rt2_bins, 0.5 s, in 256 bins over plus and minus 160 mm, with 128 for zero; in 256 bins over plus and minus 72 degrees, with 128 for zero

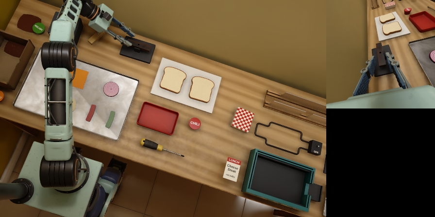R 656 -18 94, 1 -78 -62, -100 -2 0, 37. Base. Camera 42 -223 1327, 27 -3 -96, 29 -95 11

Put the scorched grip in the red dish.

0 128 122 110 128 128 128 187 128 128 128
